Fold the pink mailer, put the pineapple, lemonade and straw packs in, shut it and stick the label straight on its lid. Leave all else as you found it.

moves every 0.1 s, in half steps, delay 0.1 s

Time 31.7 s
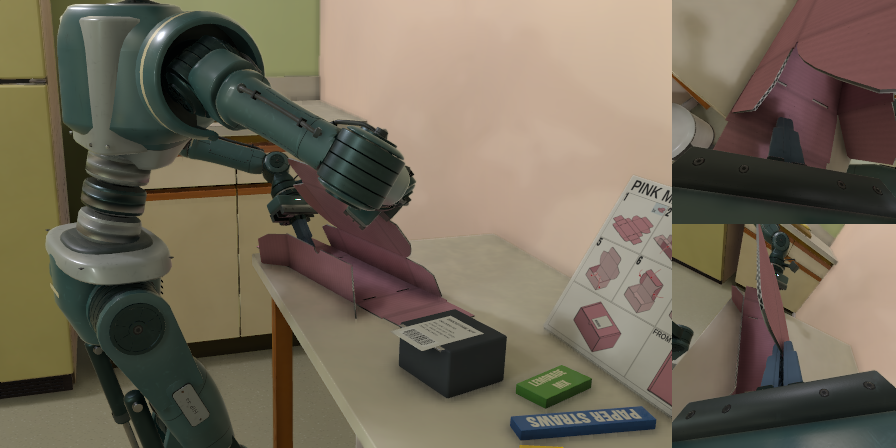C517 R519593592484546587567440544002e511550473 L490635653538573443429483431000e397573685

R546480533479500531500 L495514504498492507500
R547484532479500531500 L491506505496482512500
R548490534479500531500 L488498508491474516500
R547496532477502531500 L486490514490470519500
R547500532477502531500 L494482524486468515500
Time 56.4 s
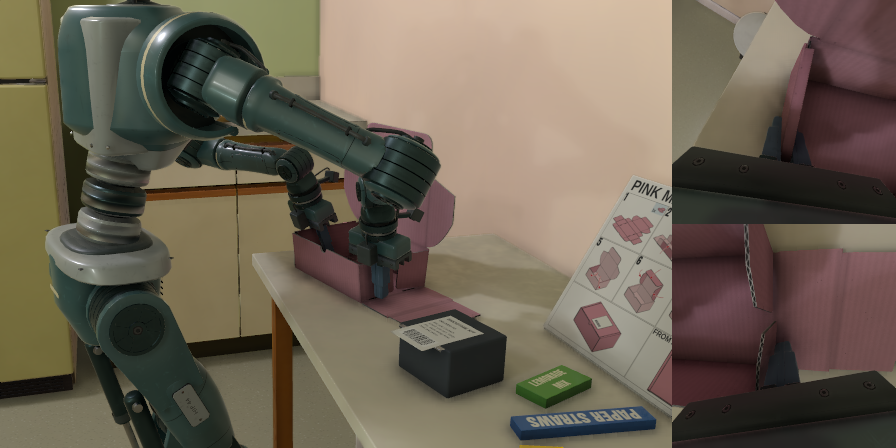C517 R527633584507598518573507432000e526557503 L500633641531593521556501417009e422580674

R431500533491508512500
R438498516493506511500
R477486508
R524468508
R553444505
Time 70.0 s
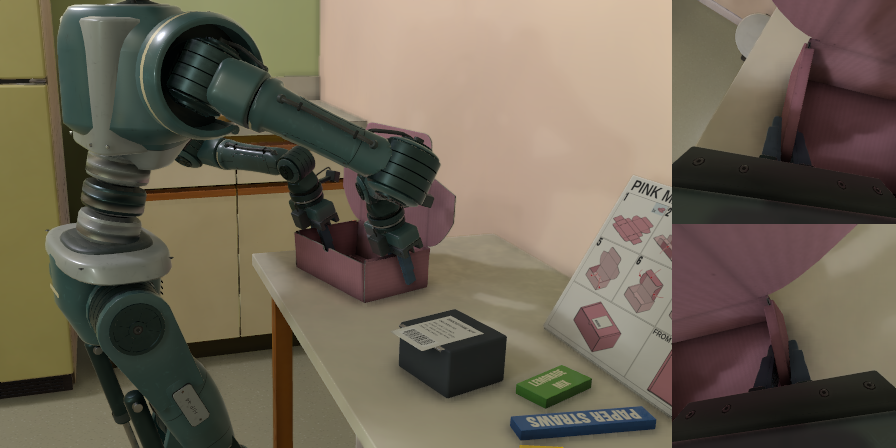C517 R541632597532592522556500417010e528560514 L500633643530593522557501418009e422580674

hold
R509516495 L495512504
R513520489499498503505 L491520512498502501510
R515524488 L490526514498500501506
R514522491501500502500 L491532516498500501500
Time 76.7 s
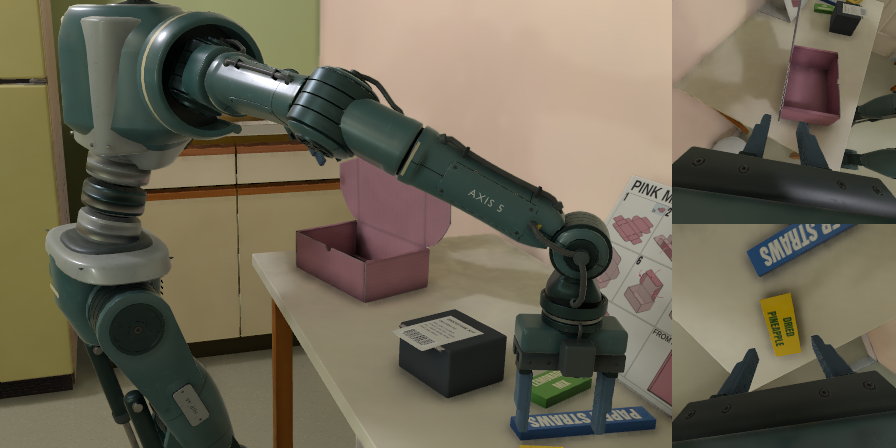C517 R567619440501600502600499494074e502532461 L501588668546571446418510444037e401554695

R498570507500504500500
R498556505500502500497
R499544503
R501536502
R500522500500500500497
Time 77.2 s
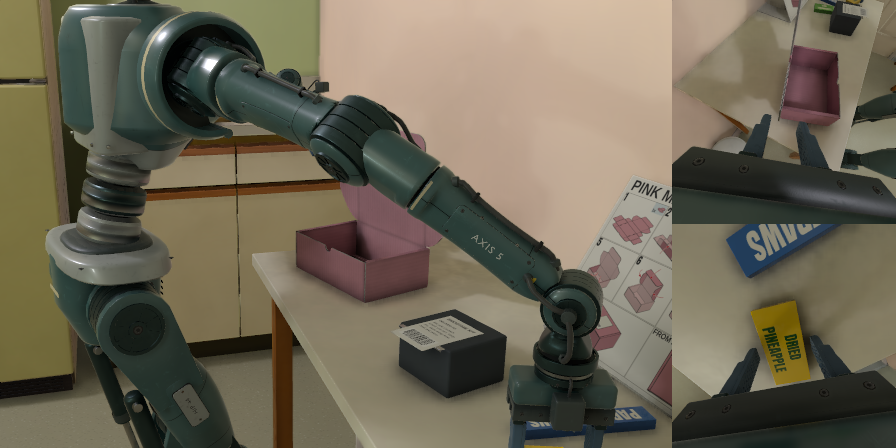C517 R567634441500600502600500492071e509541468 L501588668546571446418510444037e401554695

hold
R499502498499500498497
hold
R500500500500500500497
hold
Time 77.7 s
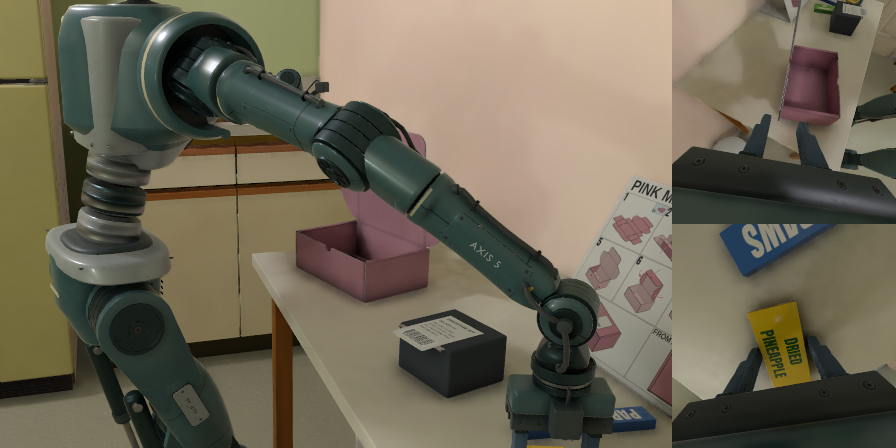C517 R567636441501600502600499493062e509542469 L501588668546571446418510444037e401554695

R500500500500500500497
hold
R500500500500500500497
hold
R500500500501500502497
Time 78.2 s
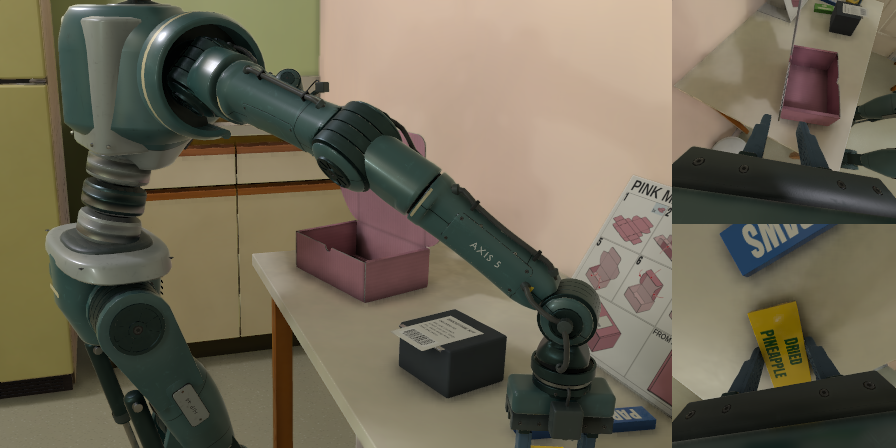C517 R567636441501600502600499493056e509542469 L501588668546571446418510444037e401554695

hold
R500500500500500500497
hold
hold
R500470500
R500438500
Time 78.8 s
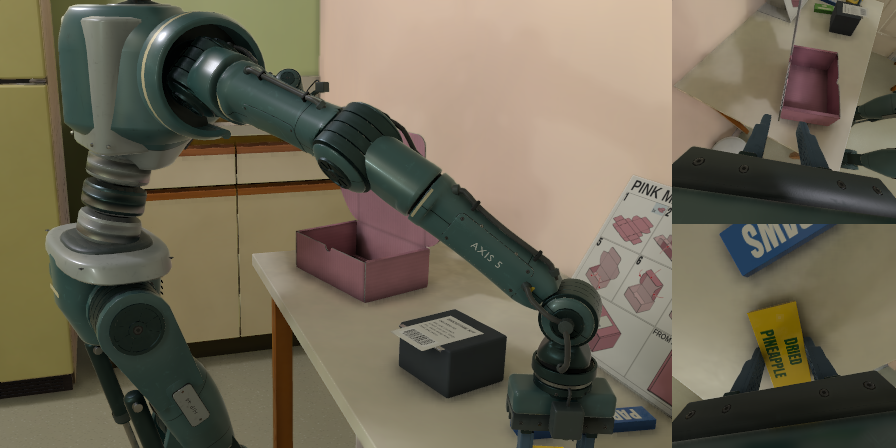C517 R567636441501600502600500493053e509543469 L501588668546571446418510444037e401554695

R502408499
R501396504
R495402521498504501500
R486420543498506501500
R479454571500510500500e453478470
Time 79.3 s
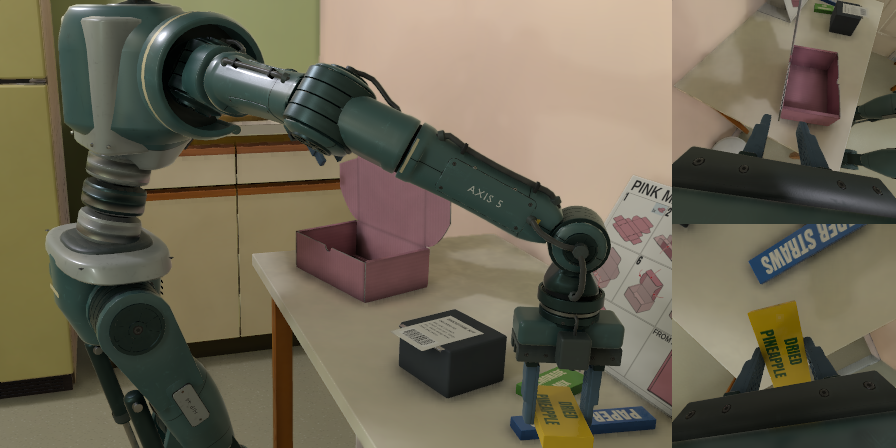C517 R567614443500600501600500491053e500530460 L501588668546571446418510444037e401554695

R472484595502514499500
R467498605502514499500
R465498606500514500500
R464498608501514502500
R465498606503516501500
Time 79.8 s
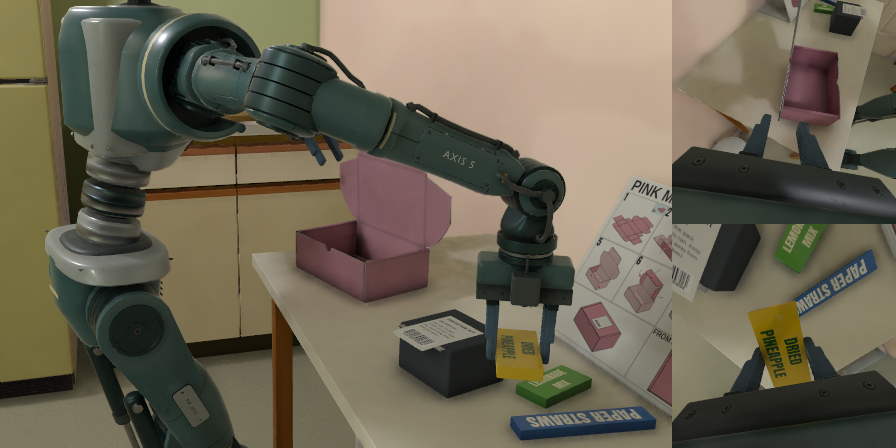C517 R559608467501600501598499480053e491525454 L501588668546571446418510444037e401554695

R465500606503516501500
R467498605500514500500
R467498605500514500500
R467498603500516500500
R465498604503516501500
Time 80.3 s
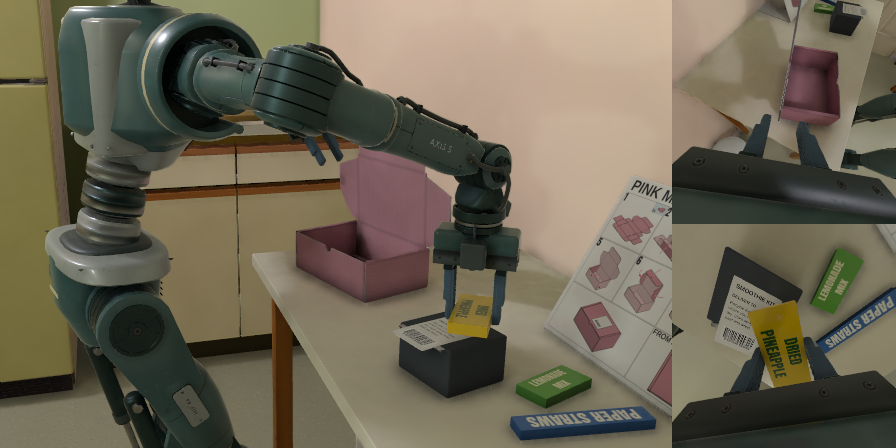C517 R551607496501600501594499467053e493525456 L501588668546571446418510444037e401554695

R465498606503516501500
R467498603500516500500
R467498605500514500500e551524537
R467498605501514502500e558522545
R467498603501516502500e559520553
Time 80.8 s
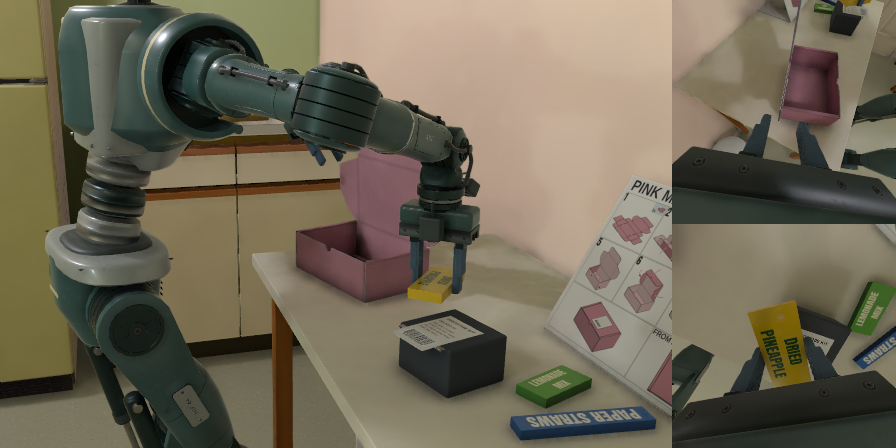C517 R542607525501600501589499454053e504531463 L501588668546571446418510444037e401554695

R467496603502516499500
R465498606502514499500
R467498603500514500500
R469498602500516500500
R467498605500516500500
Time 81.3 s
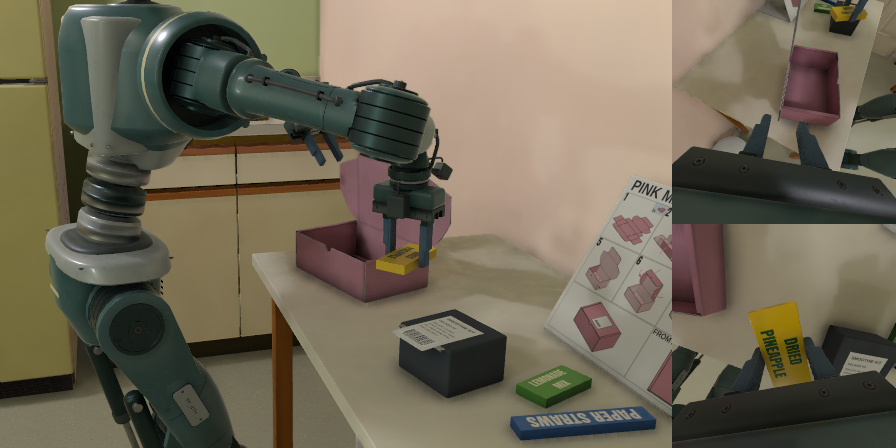C517 R534606553501600501581499442053e521538480 L501588668546571446418510444037e401554695

R465498606501514502500
R467498605503514501500e534518602
R467498603502516499500
R467496603500516500500
R467496603500514500500
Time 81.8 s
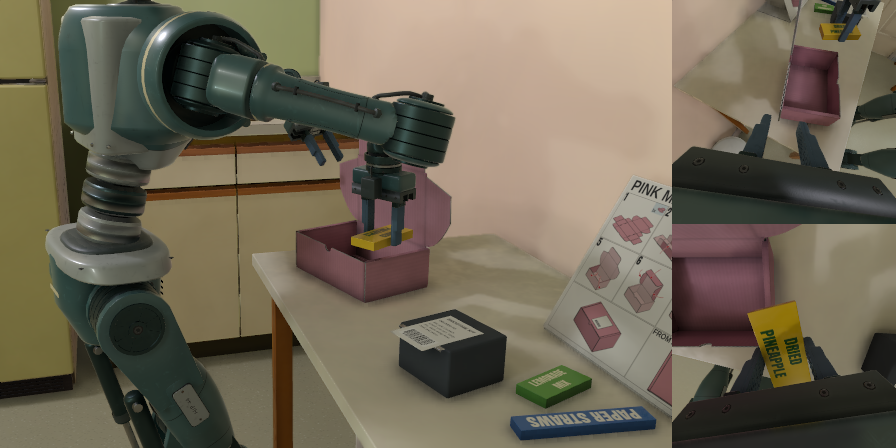C517 R525606582501600501572500431053e531544508 L501588668546571446418510444037e401554695

R467496605502514499500
R467498603502514499500
R467498603500514500500e487504607
R467500603500514500500e480500605
R473516586502512499500
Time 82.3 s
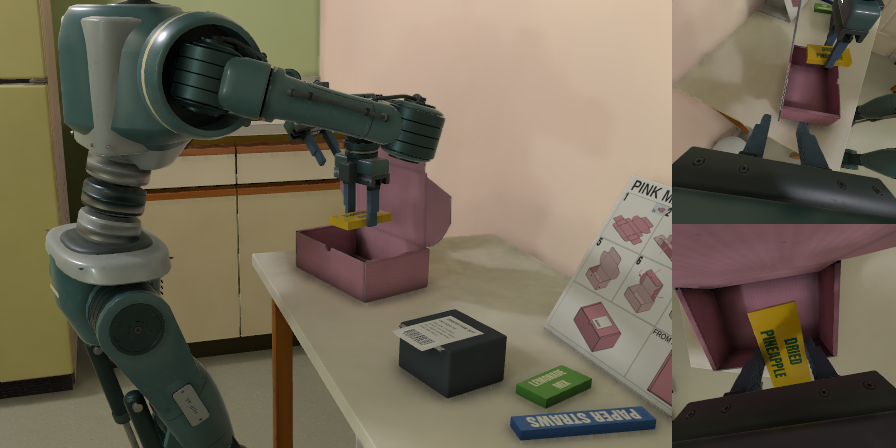C517 R517605611501600500562499422053e531548538 L501588668546571446418510444037e401554695

R481538566502508499500
R494566536
R500588513501502502500
R503598501
R500592500502500499500
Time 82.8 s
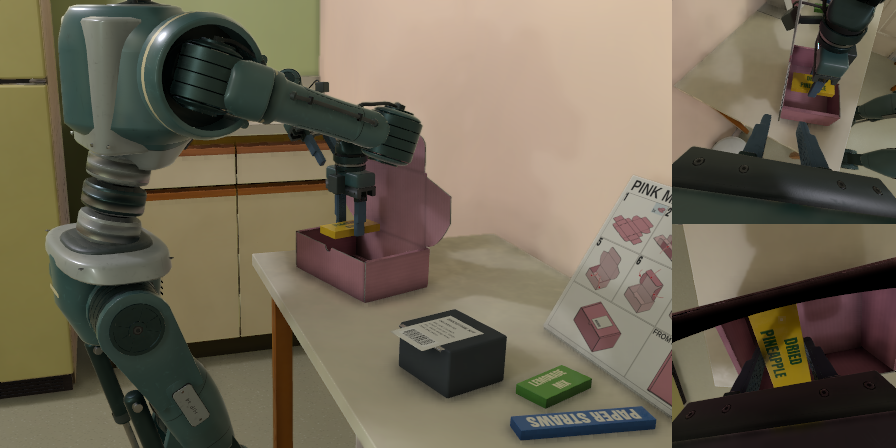C517 R513619626501600500556499417053e525555553 L501588668546571446418510444037e401554695

R499570498e486526503
R499548498
R500524500
hold
hold
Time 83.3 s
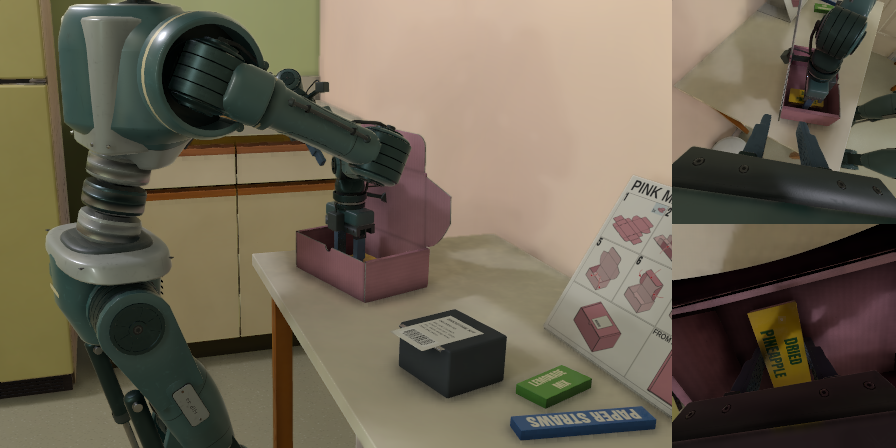C517 R513636625501600501556500417053e521562553 L501588668546571446418510444037e401554695

R502498499
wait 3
R503498501
hold
R500498500
hold
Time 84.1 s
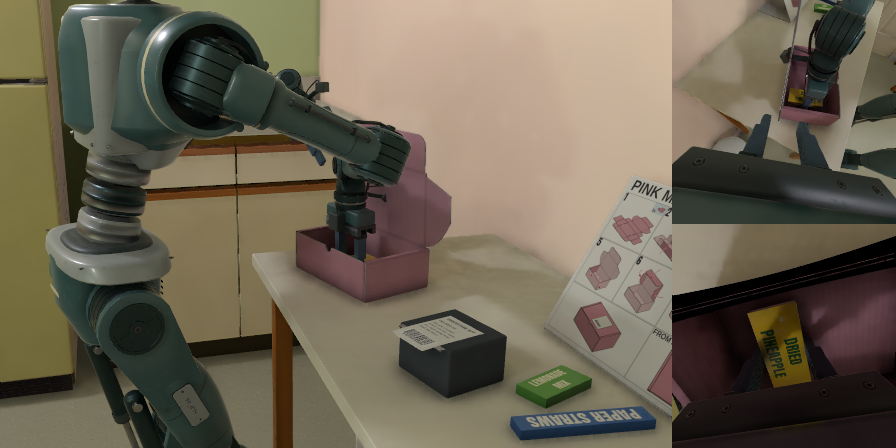C517 R513635626502600501556500417053e521562553 L501588668546571446418510444037e401554695

hold
R500496500500500500514
R500490500
R499468498
R497442499
R497414497
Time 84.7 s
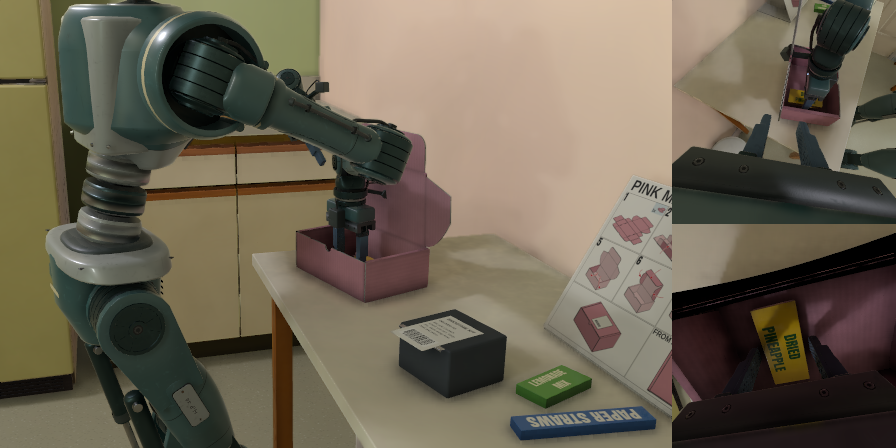C517 R513632625502600501556500417067e522560553 L501588668546571446418510444037e401554695

R498398494500500500506e524450491
R505400483
R514414467
R531450438499500498500
R548488415
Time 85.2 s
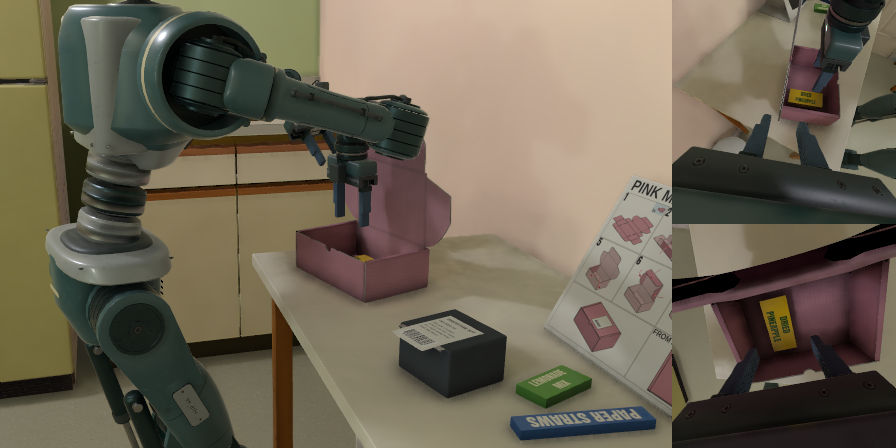C517 R514607622502600501556500417073e528549548 L501588668546571446418510444037e401554695

R554508402
R556508401502498499500e514490391
R555506404501498497500e507484395
R555506404501500497500e499486394
R554508402501500497500e490488400
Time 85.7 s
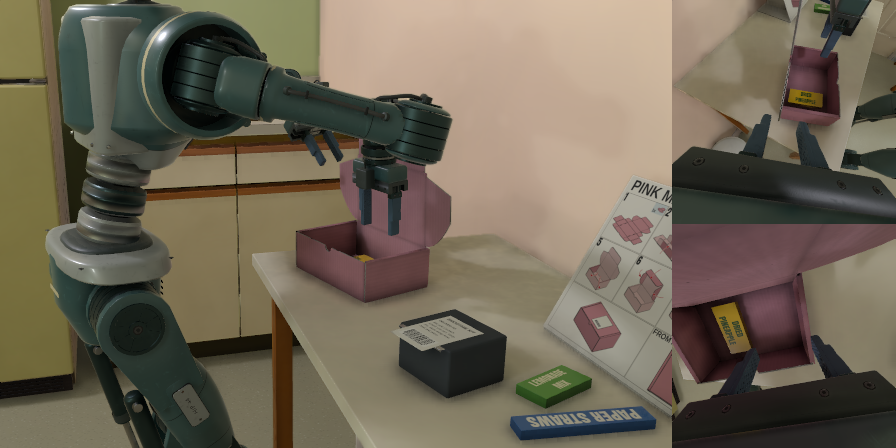C517 R528606596504600503557500418073e533546521 L501588668546571446418510444037e401554695

R556506401e484484402
R555506404501500497500
R555506404
R555506404501498497500
R556506401
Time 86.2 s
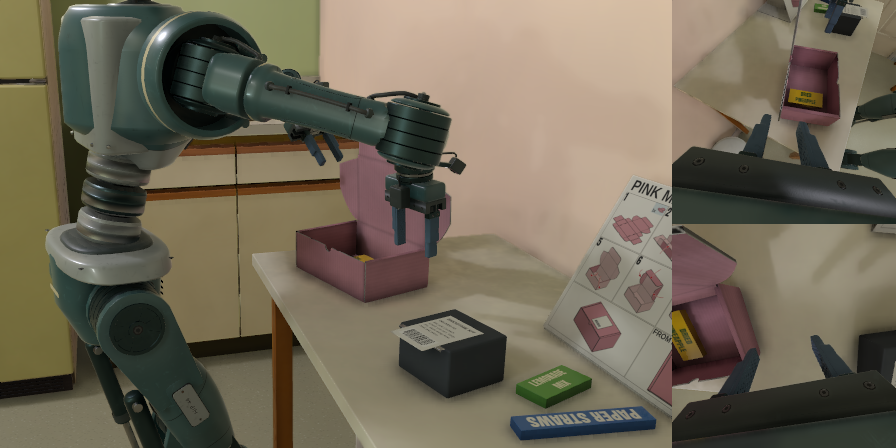C517 R542608570506600504557500418073e528543494 L501588668546571446418510444037e401554695

R554506402499500498500
R555506404501500497500
R555506404
R554506402501500497500
R555506404
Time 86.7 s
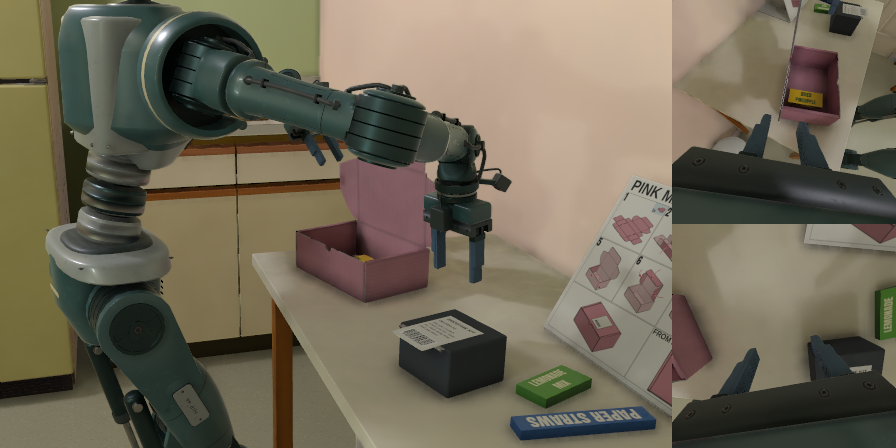C517 R556609543507600506558500418073e517538476 L501588668546571446418510444037e401554695

R555506404501500497500
R555508404501498497500
R555506404
R554506402501500497500
R554506407
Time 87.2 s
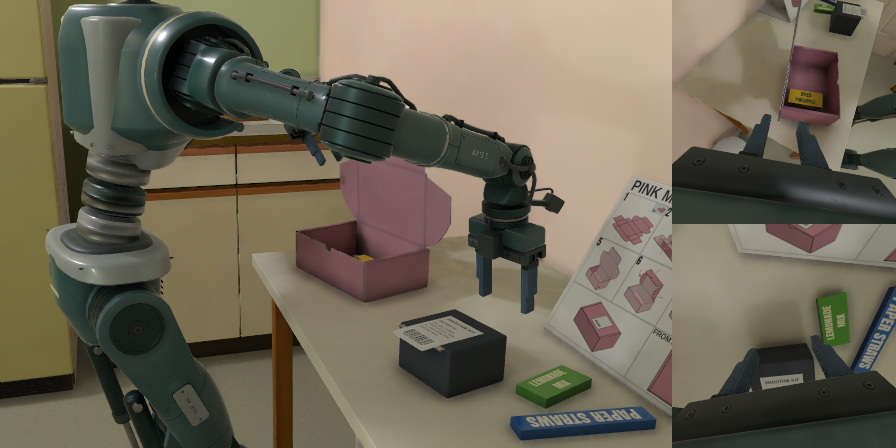C517 R571611516509599507559500419073e510535468 L501588668546571446418510444037e401554695

R547504417501500497500
R537504436
R521502463
R507500489499500498500
hold
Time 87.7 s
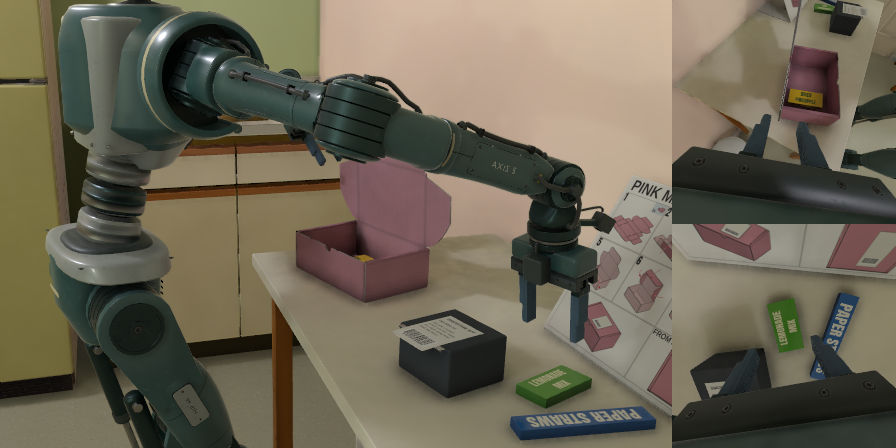C517 R581612497511599509559501419073e509534467 L501588668546571446418510444037e401554695

hold
hold
hold
R498502501
hold
hold
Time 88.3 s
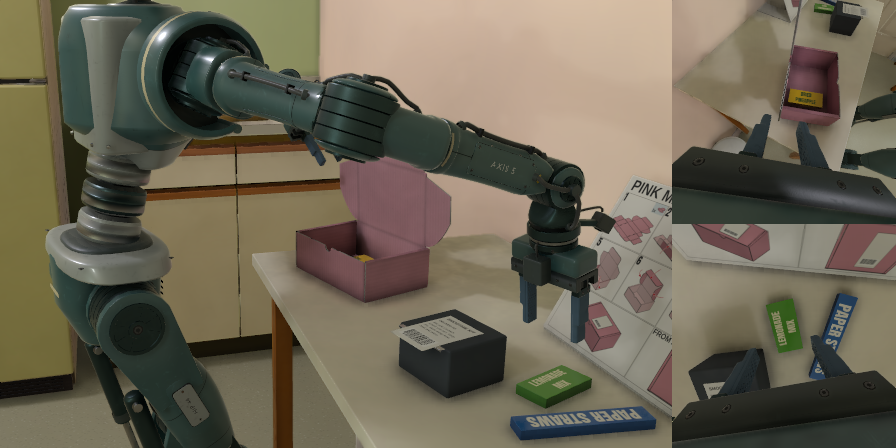C517 R581612497512599508559500419073e509534467 L501588668546571446418510444037e401554695

hold
R510528505e515502514
R518556509e527516529
R515578507
R501594502500500500497
R497582499500502500496
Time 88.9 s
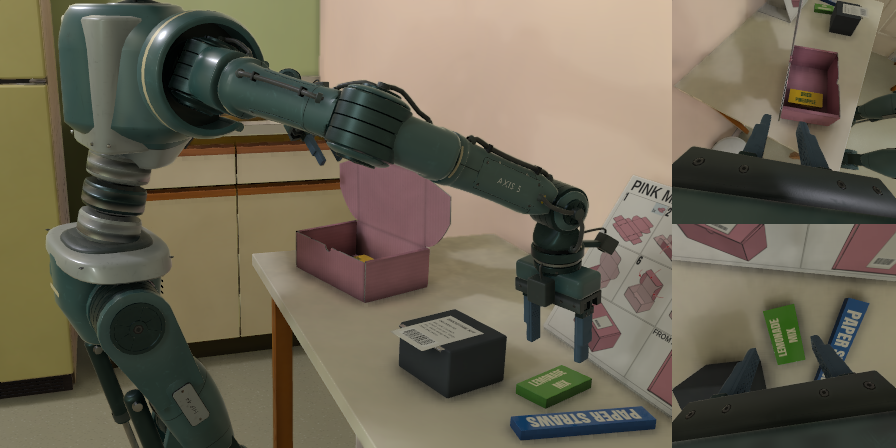C517 R584623498511599508559500419073e513538471 L501588668546571446418510444037e401553695

R499558498
R500528500500500500497
R500508500
R500500500500500500497
hold
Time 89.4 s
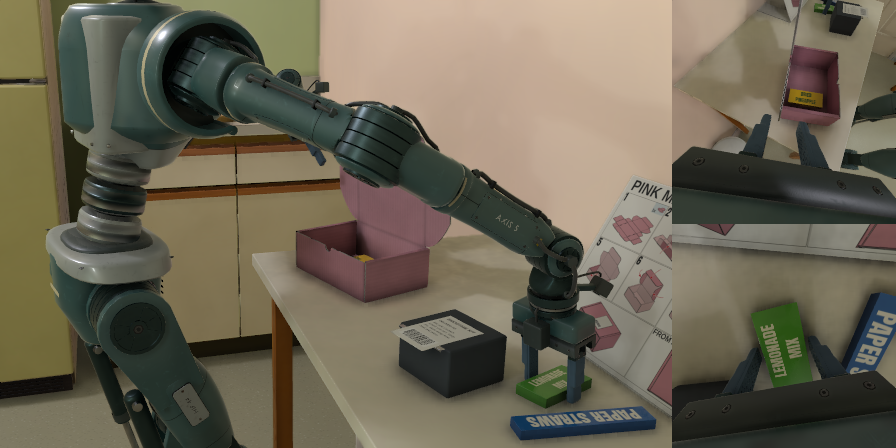C517 R584636498511599508558500419066e516543476 L501588668546571446418510444037e401553695

R500500500500500500497
hold
R500500500500500500497
hold
R500500500500500500497
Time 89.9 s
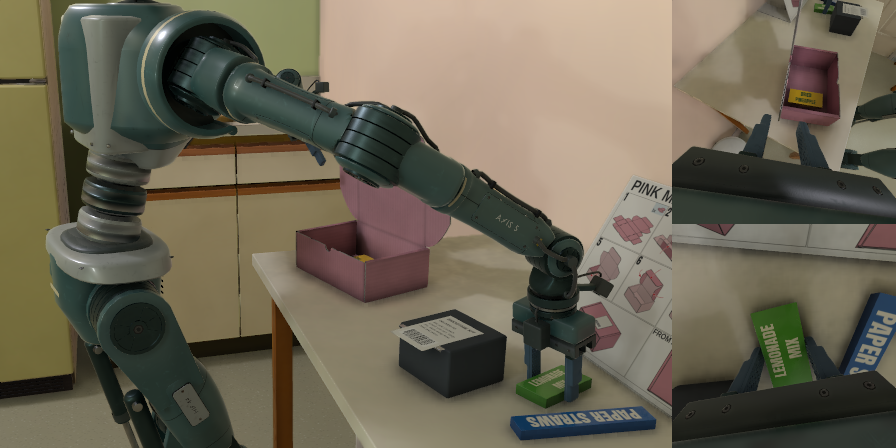C517 R584636498511599508558500419057e516544476 L501588668546571446418510444037e401553695

hold
R500500500500500500497
hold
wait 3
R500472500
R500440500
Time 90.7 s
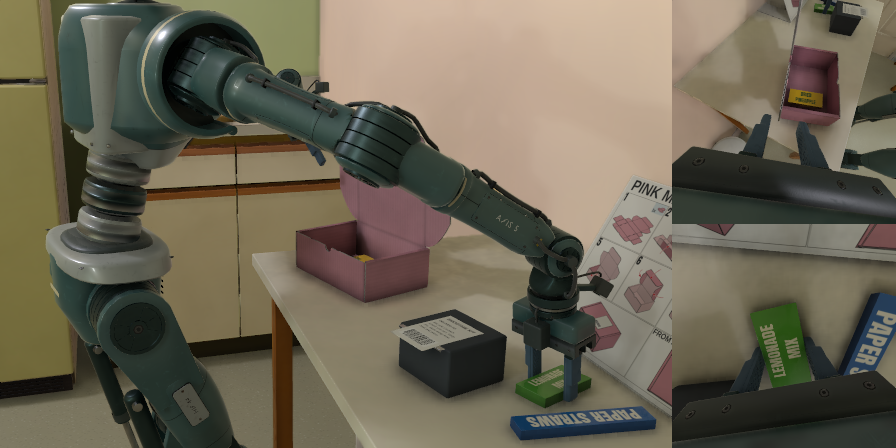C517 R584636498511599508558500419054e516544476 L501588668546571446418510444037e401553695

R502412499
R499400503
R493400515
R484410531
R468440558
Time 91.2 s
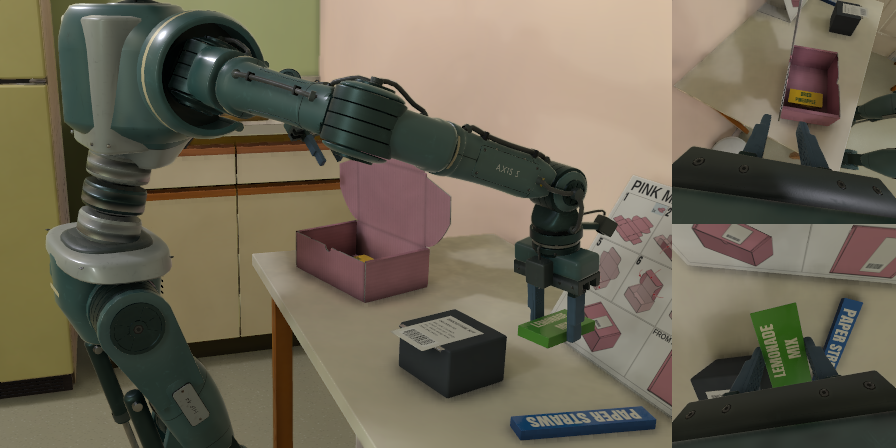C517 R582612500511599508558500419054e511535469 L501588668546571446418510444037e401553695

R455470582
R448488593500500500500
R448494593
R447496591
R446498593e523504522
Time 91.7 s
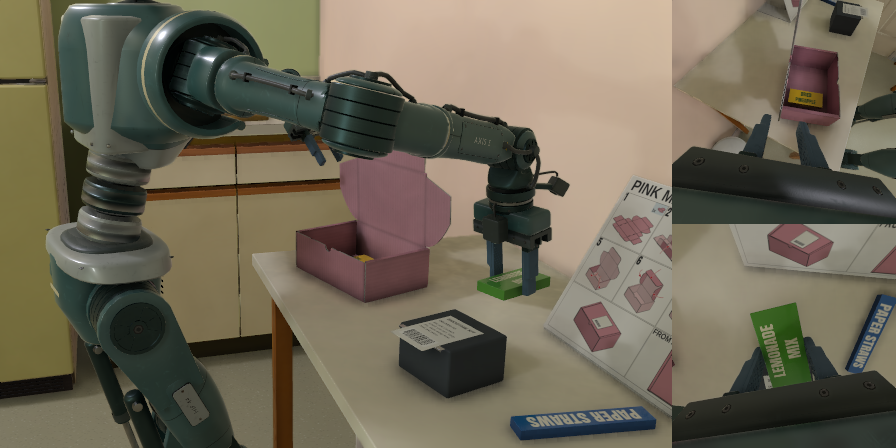C517 R570605522512599508558500419054e510534468 L501588668546571446418510444037e401553695

R446500593500502500500
R448498593
R446500593
R448500593
R448500593
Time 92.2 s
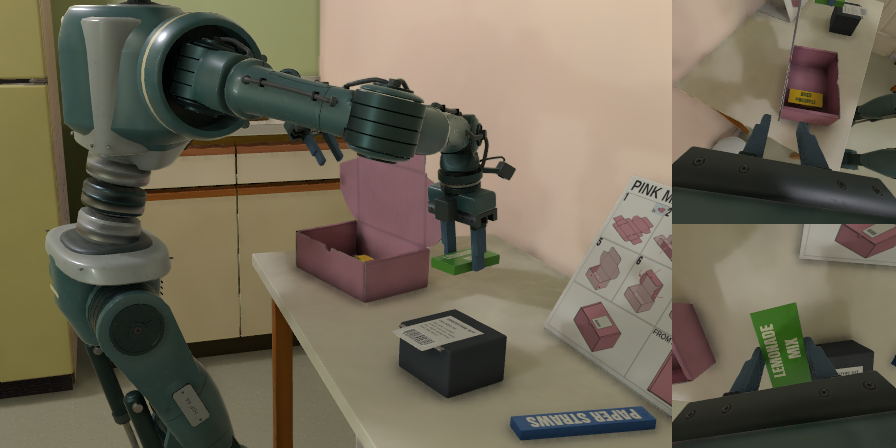C517 R556605548512599507557499418054e518537476 L501588668546571446418510444037e401554695

R446500593
R447500591e534516566
R447498591e533514575
R448498593e530516578
R448500593e526518586
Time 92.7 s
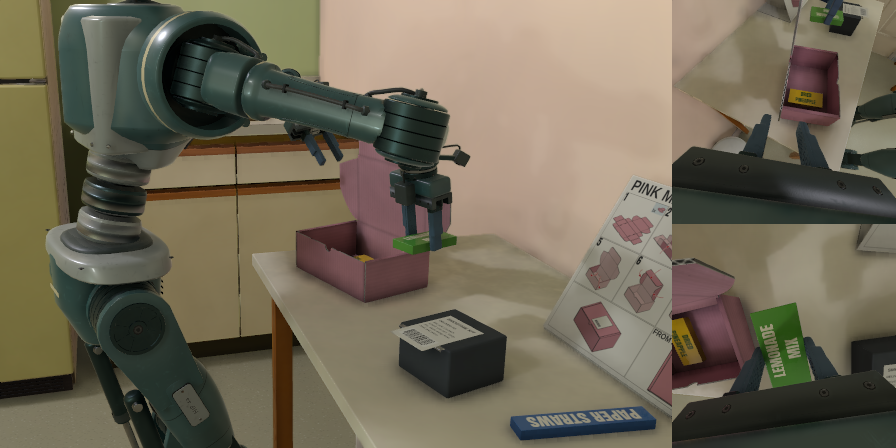C517 R542605574512599507557499418054e527541494 L501588668546571446418510444037e401553695

R448500593503502501500e521516588
R448498593e516512592
R447498591
R449502588
R460520574
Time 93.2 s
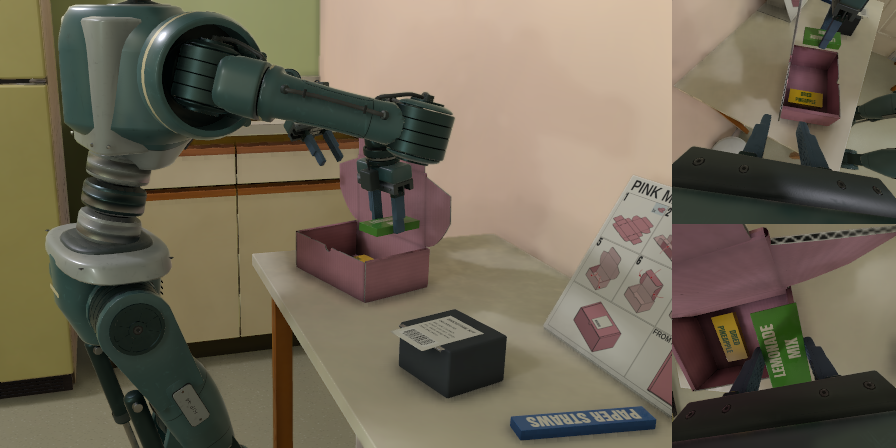C517 R529605599511599508557500417054e533546518 L501588668546571446418510444037e401554695

R474542554
R489568529
R498586511
R501594502
R500588500e486534507
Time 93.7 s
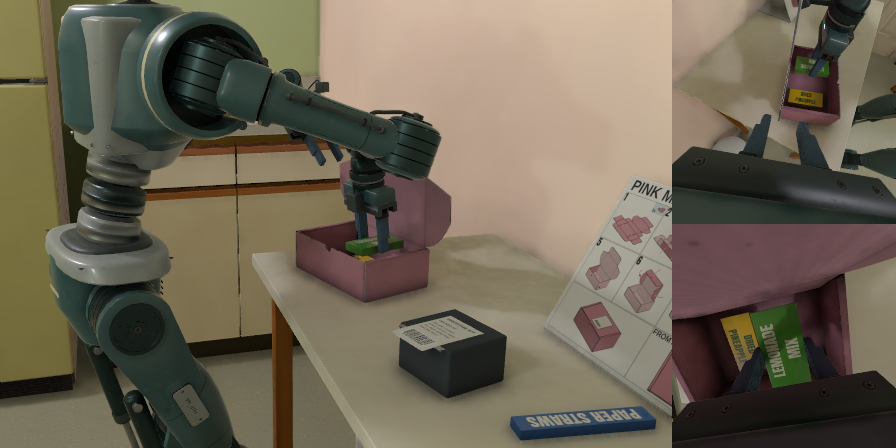C517 R524622609511599508557500418054e530554532 L501588668546571446418510444037e401554695

R499568498
R500546500
R500524500
hold
hold
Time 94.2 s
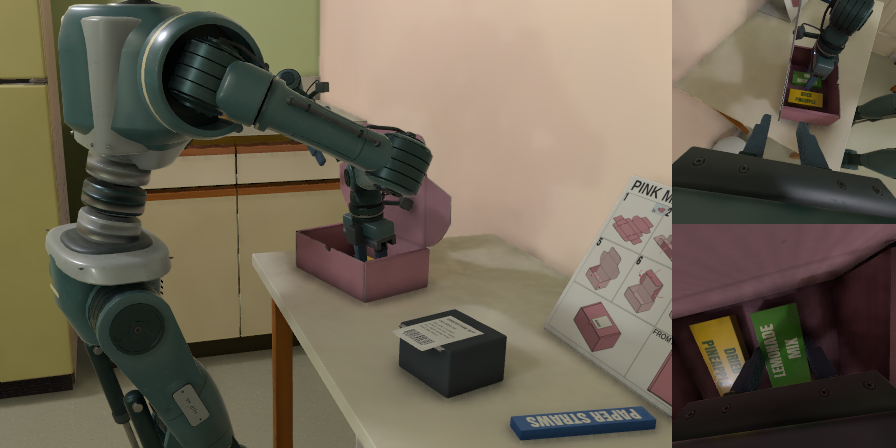C517 R524635609512599508557500418054e527561533 L501588668546571446418510444037e401554695

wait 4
R502498499
hold
R500498500
hold
R500498500500500500514
R500496500
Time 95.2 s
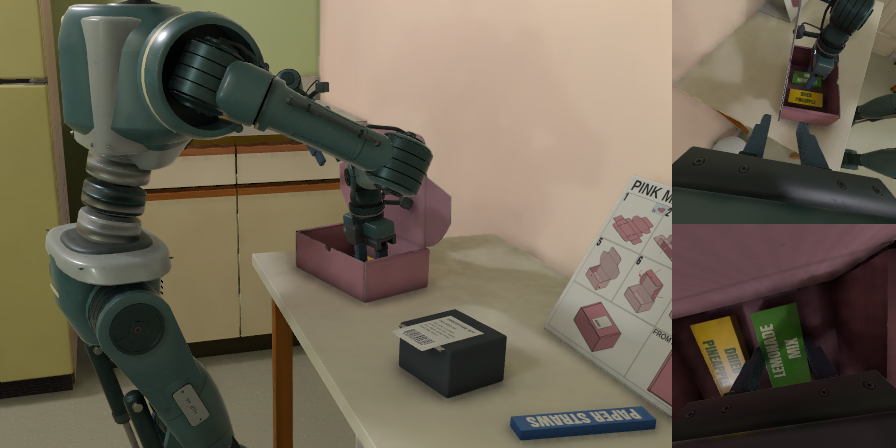C517 R525635609512599508557500418054e527561533 L501588668546571446418510444037e401554695

R499478498
R499454498
R499426498
R497404497
R500398487498502501488e519450487
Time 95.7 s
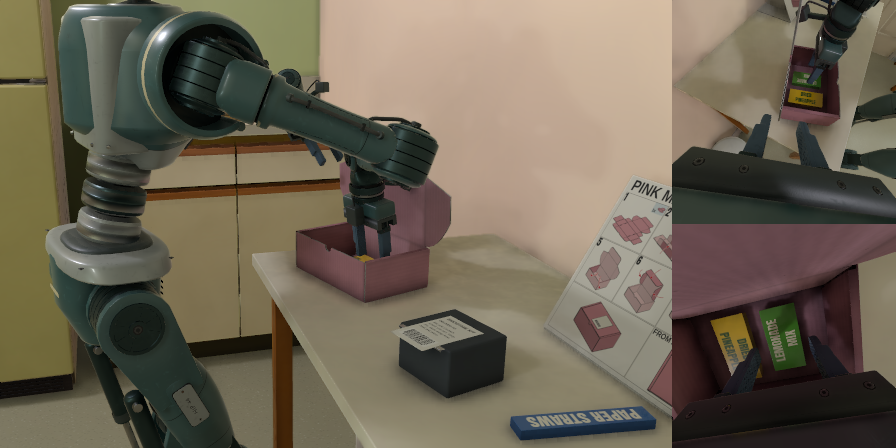C517 R524623609512599508557500418068e529557532 L501588668546571446418510444037e401554695

R505404473e518448474
R518432449498504501500e514462448
R534474422498508501500e505480420
R544500404500510500500e497488401
R544508397500510500500e488490396
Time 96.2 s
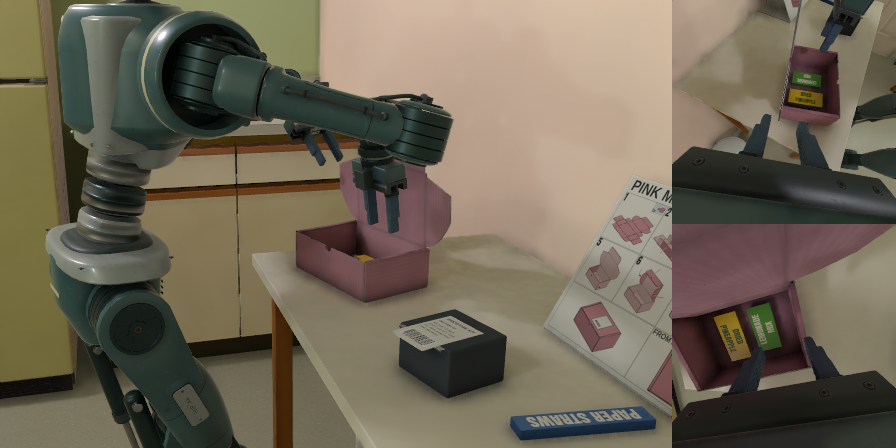C517 R529605595512599507553500415056e533547520 L501588668546571446418510444037e401554695

R544508397498510501500e483484398
R544506397499510503500
R546506397499510503500
R544506397498510501500
R544506397500510500500
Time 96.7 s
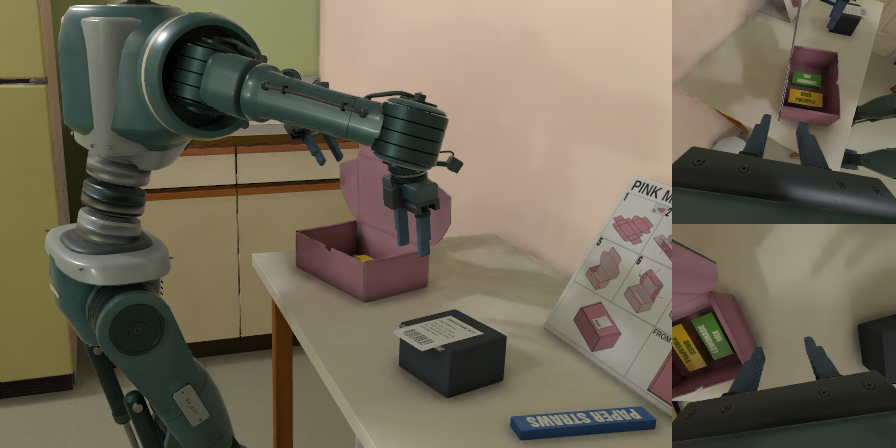C517 R541607567511599506544500410056e527542493 L501588668546571446418510444037e401554695

R544506397500510500500
R546506397498510501500
R546506397498510501500
R544506397498510501500
R545506399500508500500
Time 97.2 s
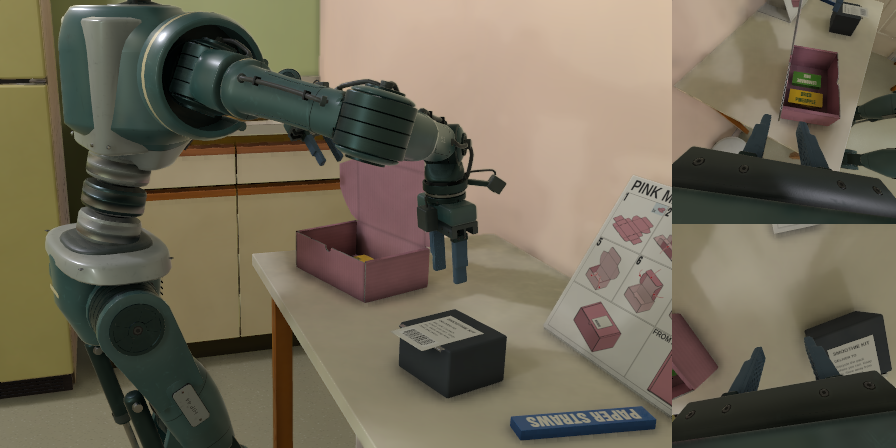C517 R552608538511599504536500407056e514537473 L501588668546571446418510444037e401554695

R546508397500510500500
R544506397498510501500
R545506399498510501500
R545506399500510500500
R546506397500510500500
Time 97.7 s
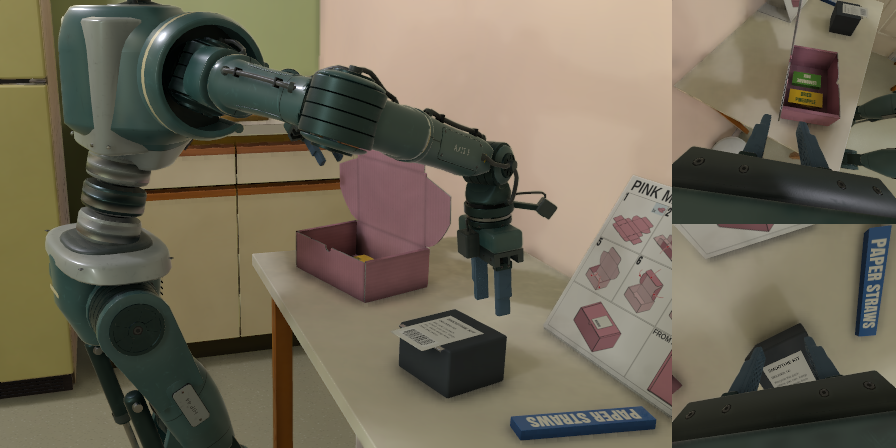C517 R564610510511599503527500404056e505532463 L501588668546571446418510444037e401554695

R544506397498510501500
R544506397498510501500
R544506397500510500500
R541506407500508500500
R536504421498508501500
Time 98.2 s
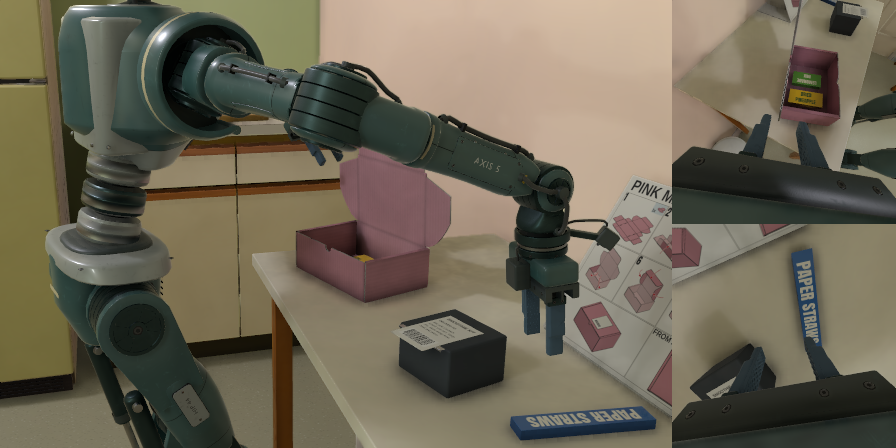C517 R575612482511599502518500402056e502530461 L501588668546571446418510444037e401554695

R524504447
R510502475
hold
hold
hold
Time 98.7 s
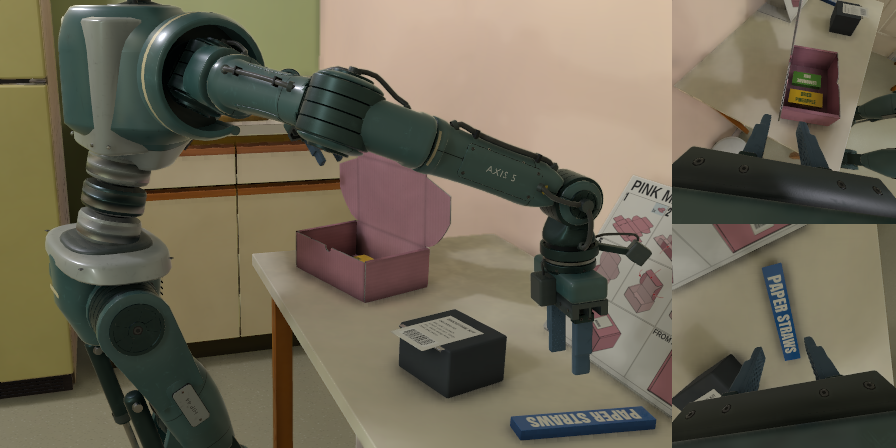C517 R579612472510599501516500401056e504532463 L501588668546571446418510444037e401554695

hold
R500502500
hold
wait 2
R508520499
R517544500500502500500
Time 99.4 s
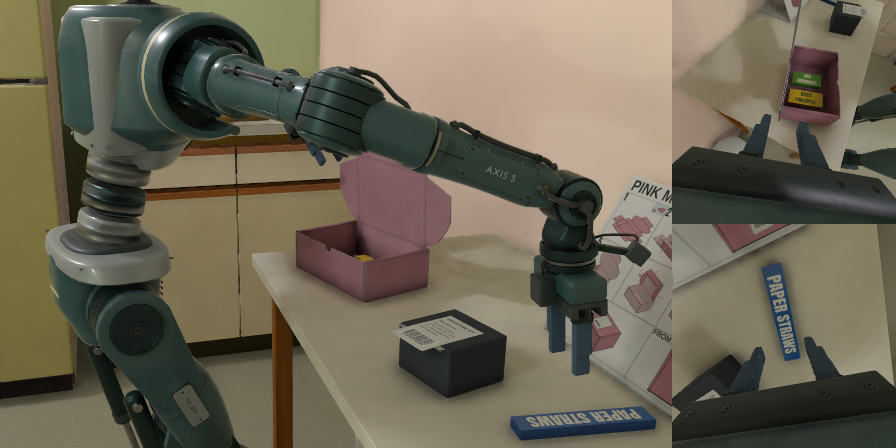C517 R580613472511599501516500401056e504532463 L501588668546571446418510444037e401554695

R526564501
R530572502
R524566502
R513556502500502500497
R504546501500502500496
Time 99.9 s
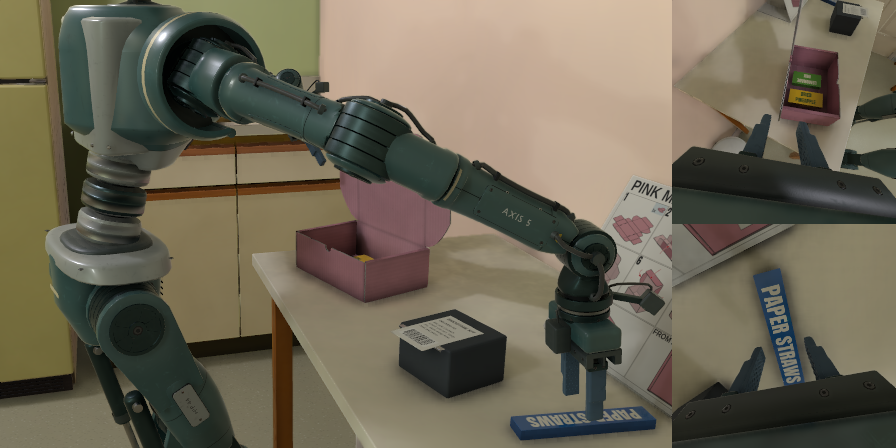C517 R586629472510599501515500401056e513541471 L501588668546571446418510444037e401554695

R500538500
R500522500500500500497
hold
R500500500500500500497
hold
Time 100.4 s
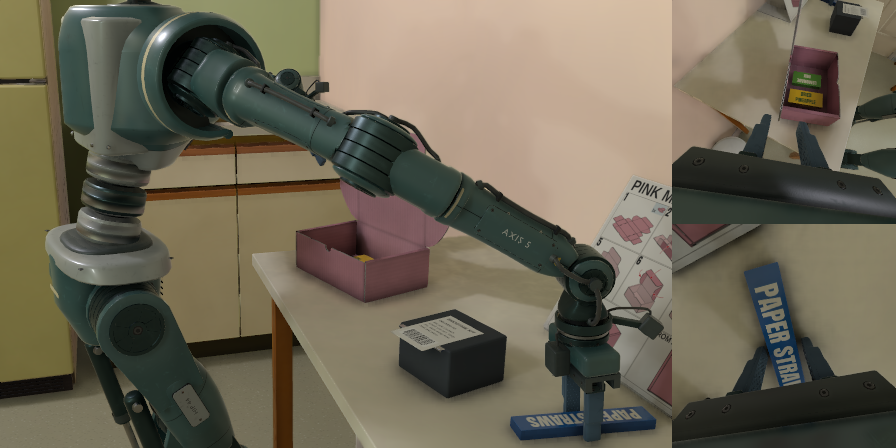C517 R586636473510599501514500401046e515546476 L501588668546571446418510444037e401554695

R500498500500500500497
hold
R500500500500500500497
hold
R500500500500500500497
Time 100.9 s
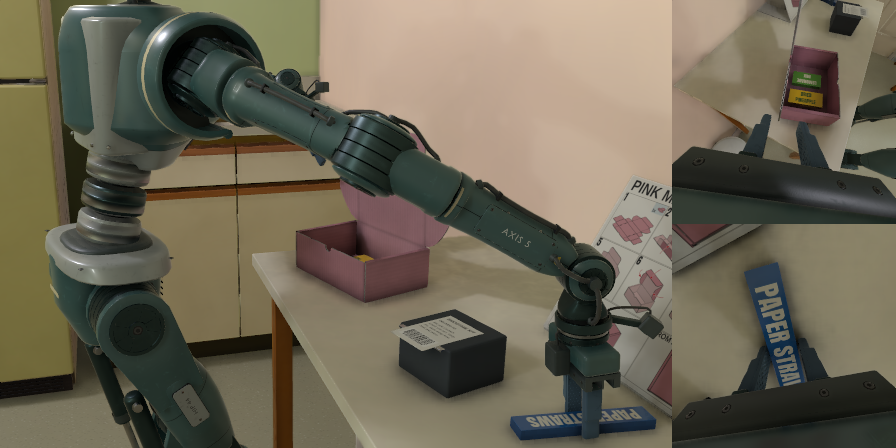C517 R586636472510599501514500401040e515546475 L501588668546571446418510444037e401554695

hold
R500500500500500500497
hold
hold
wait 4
R500472500
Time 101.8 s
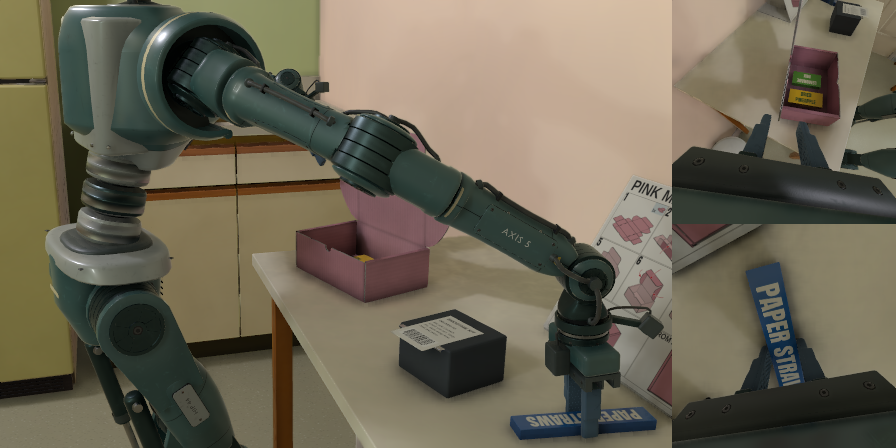C517 R586636472510599501514500401035e515546475 L501588668546571446418510444037e401554695

R502440499
R502410499499500498500
R499400503500498500500
R491402516500492500500
R481418536500484500500
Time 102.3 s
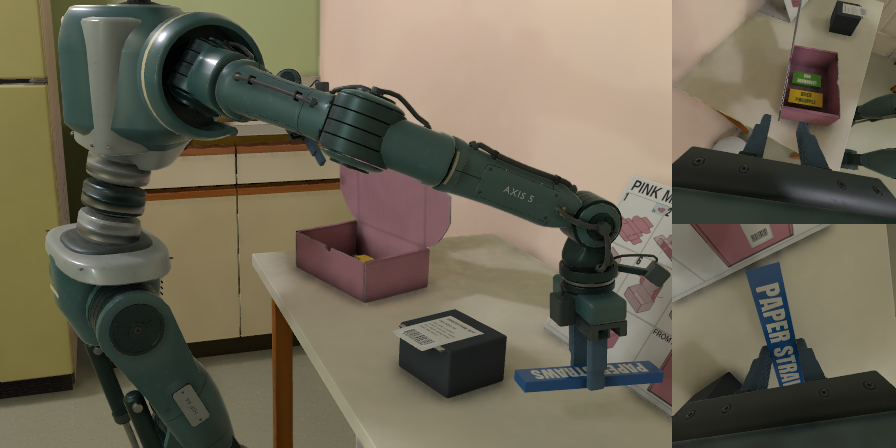C517 R586616473510599501515500401035e511538469 L501588668546571446418510444037e401554695

R469452562500474500500
R459482582500466500500
R454498591501464502500
R452500591501464502500
R451498590502462499500
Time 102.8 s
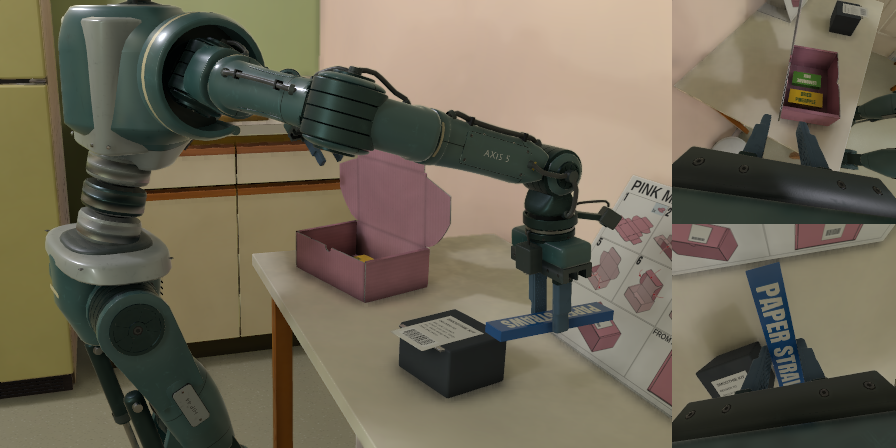C517 R577607493510599503542499409035e505532463 L501588668546571446418510444037e401554695

R452498591502462499500
R454498591501464502500
R454498591501462502500
R454498591500462500500
R452498591500464500500e521510518
